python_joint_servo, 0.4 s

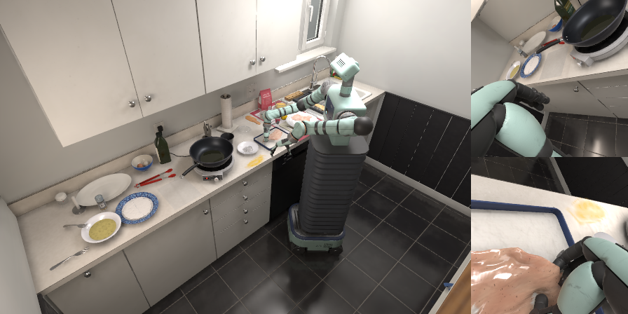R joints 25 37 -30 82 90 -83 -29, 440 -223 4, -4 -15 -99, 28 95 -15, 7, tips 13 17 90, 17 39 90, 5 36 61. L joints -10 123 8 124 100 -47 61, 396 362 332, 0 0 -100, -100 0 0, 81, tips 13 10 103, 18 -89 104, 3 -89 105. Torso joints 432. Base. Camera 561 1630 1322, 6 -78 -62, -100 -4 -3
right.servo_j([0.442, 0.637, -0.515, 1.428, 1.567, -1.453, -0.498])
right.gripper.move(0.007)
right.move_thumb(0.013, 0.017, 0.090)
right.move_index(0.017, 0.039, 0.090)
right.move_middle(0.005, 0.036, 0.061)
left.servo_j([-0.182, 2.152, 0.141, 2.157, 1.749, -0.821, 1.059])
left.gripper.move(0.081)
left.move_thumb(0.013, 0.010, 0.103)
left.move_index(0.018, -0.089, 0.104)
left.move_middle(0.003, -0.089, 0.105)
torso.move(0.432)
base.move(0.000, 0.000, 0.000)

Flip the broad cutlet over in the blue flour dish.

right.servo_j([0.440, 0.636, -0.514, 1.423, 1.567, -1.450, -0.504])
right.gripper.move(0.000)
right.move_thumb(0.015, 0.033, 0.086)
right.move_index(0.019, 0.029, 0.082)
right.move_middle(0.005, 0.036, 0.056)
left.servo_j([-0.190, 2.156, 0.146, 2.154, 1.750, -0.816, 1.057])
